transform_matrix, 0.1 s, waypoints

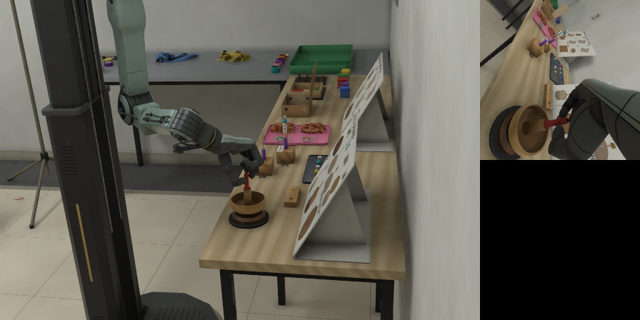R 418 -140 922, 42 -13 -90, 50 86 11, 10, tips 22 35 129, 23 76 132, 8 52 90, -13 49 80. Camera 667 -1636 1621, -17 91 -39, 99 15 -6
matrix: -0.759 0.497 0.420 0.418 0.492 0.861 -0.131 -0.140 -0.427 0.107 -0.898 0.922; gripper: 0.010; thumb: 0.022 0.035 0.129; index: 0.023 0.076 0.132; middle: 0.008 0.052 0.090; ring: -0.013 0.049 0.080

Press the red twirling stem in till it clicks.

matrix: -0.757 0.498 0.422 0.417 0.490 0.861 -0.138 -0.140 -0.432 0.102 -0.896 0.924; gripper: 0.001; thumb: 0.022 0.039 0.129; index: 0.024 0.066 0.131
